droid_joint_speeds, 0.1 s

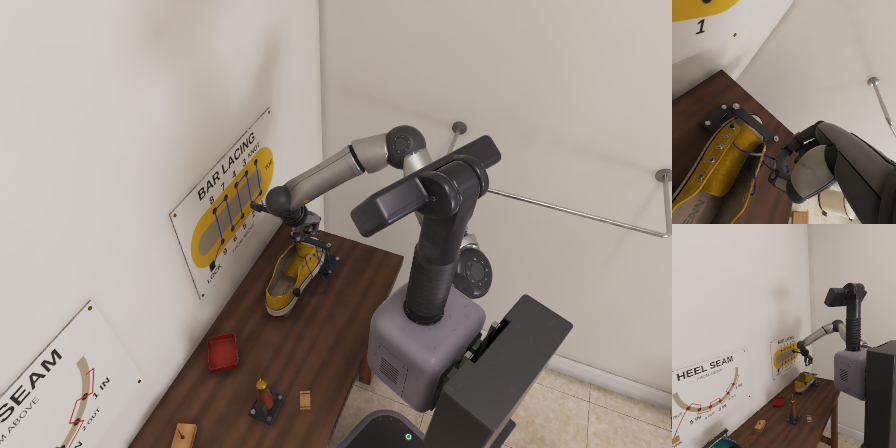R joints 129 19 45 100 111 84 -38, 471 -96 175, -9 14 -99, 13 -98 -15, 0, tips 15 33 91, 17 40 91, 6 38 52, -9 36 47. Torso joints 746. Base. Camera -161 426 1098, 48 -49 -73, -71 -71 0

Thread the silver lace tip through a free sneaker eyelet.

[0.20, 0.21, 0.01, 0.34, 0.42, 0.00, 0.89, 1.00, 0.000, 0.000, 0.000, 0.000, 0.000, 0.000, 0.000, 0.000, 0.000, 0.000, 0.000, 0.000, 0.000, 0.000, 0.000, 0.00]
